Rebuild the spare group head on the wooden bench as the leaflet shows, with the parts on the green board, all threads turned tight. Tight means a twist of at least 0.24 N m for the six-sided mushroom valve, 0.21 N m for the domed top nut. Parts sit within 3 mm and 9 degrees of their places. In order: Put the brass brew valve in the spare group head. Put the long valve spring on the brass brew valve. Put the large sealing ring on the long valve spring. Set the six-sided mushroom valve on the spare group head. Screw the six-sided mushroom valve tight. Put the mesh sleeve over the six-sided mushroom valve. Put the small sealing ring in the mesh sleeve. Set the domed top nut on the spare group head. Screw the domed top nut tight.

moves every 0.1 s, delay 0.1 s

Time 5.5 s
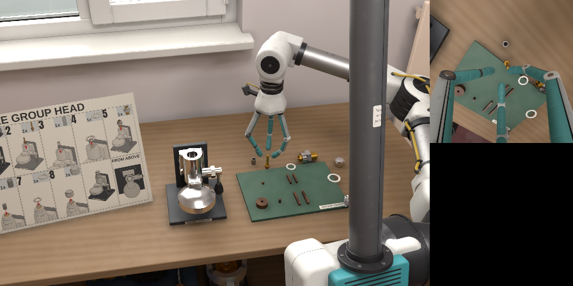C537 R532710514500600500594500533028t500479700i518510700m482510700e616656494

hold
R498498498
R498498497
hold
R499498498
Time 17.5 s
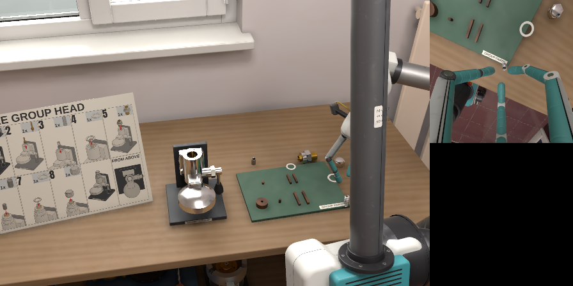C537 R580705478499600502599501511028t500479700i518510700m482510700e667649470

hold
hold
hold
hold
R499507500
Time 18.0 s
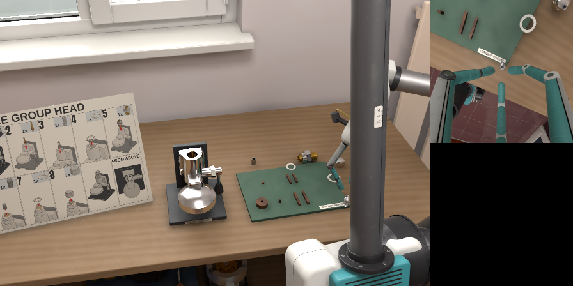C537 R582710477500600500599500512028t500479700i518510700m482510700e668652469

R499515502
R499522502
R499524501
R499520500
R500515499
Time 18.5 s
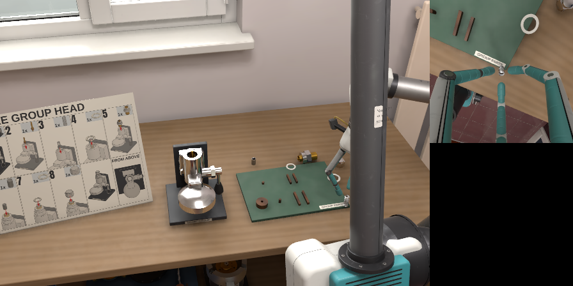C537 R581716478500600500599500512028t500479700i518510700m482510700e669654470

R499509499
hold
hold
hold
hold
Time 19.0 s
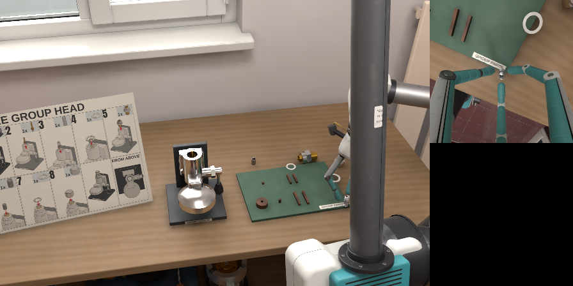C537 R581720478500600500599500512028t500479700i518510700m482510700e669656470

Rt500506500i495497500m505497500
hold
Rt500506500i495497500m505497500
Rt500506500i495497500m505497500
Rt500506500i495497500m505497500
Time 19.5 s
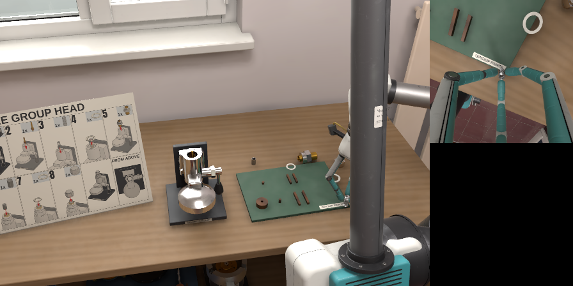C537 R581720478500600500599500512015t500487700i512507700m488507700e669656470

Rt500506500i495497500m505497500
Rt500503499i496498498m504498498
Rt500506497i491495496m509495496
Rt500508496i488493494m512493494
hold
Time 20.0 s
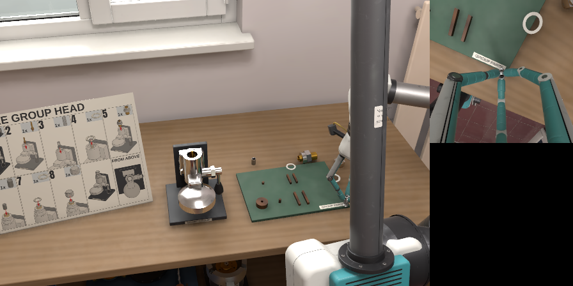C537 R581720478500600500599500512008t500490699i510506700m490506700e669656470

hold
Ri489494496m511495496
hold
hold
R499490499
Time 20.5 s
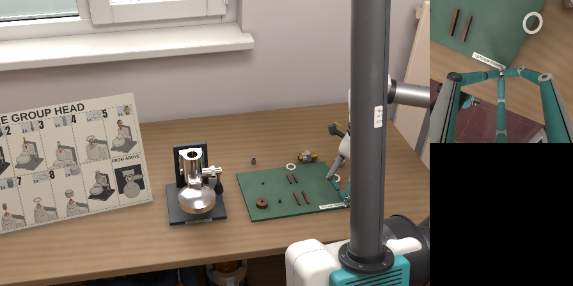C537 R581720478500600500599500512008t500491699i509506700m491505699e669656470

R498480499
R494464499502500501500e497484498
R489452498505499502500
R480441497512498505500
R471436495518498507500
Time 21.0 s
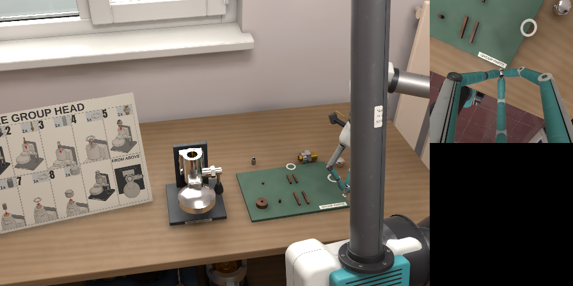C537 R580709479499600503599501512008t500491699i509506700m491505699e668652470

R461437495521497510500e484465499
R453441496520497512500e478464500
R445448498515496511500e471467506
R439454499509496509500e460468511
R433462501504495508500e453472514
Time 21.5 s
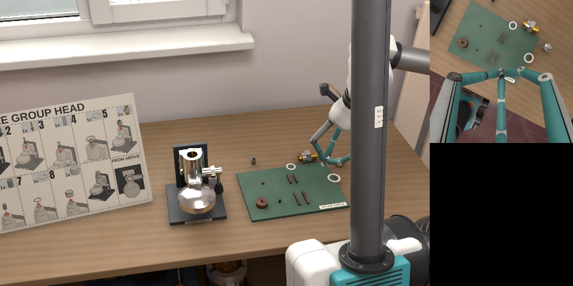C537 R562686480485595527598510517008t500491699i509506700m491505699e659637471

R429468501501495507500
R427474501501495506500
R425479502500495506500
R423485502500495506500i489493496m511495496e442488514
R422489502499496505500e440490512
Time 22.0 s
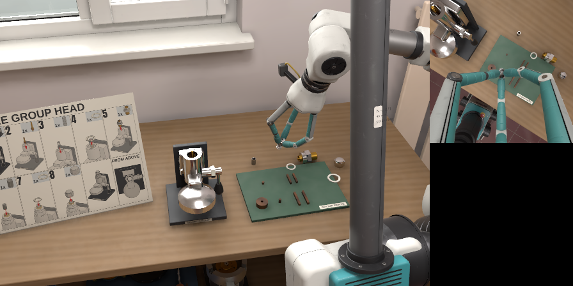C537 R534674482476593527596517524008t500491699i509506700m491505699e638626477

R421493503495496500500e429491510
R420495504491496493500
R419498505486496486500
R420502506483497481500e387500492
R427504504484497481500e392499481
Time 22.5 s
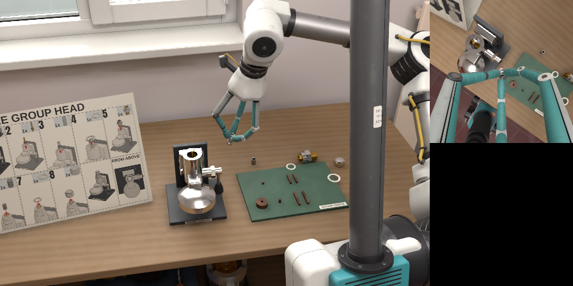C537 R503672483482597515595514527008t500491699i510505700m491505699e606622481

R436505503488498484500
R450504501493499490500
R464503501496499494500
R479502500
Ri488493495m511496496
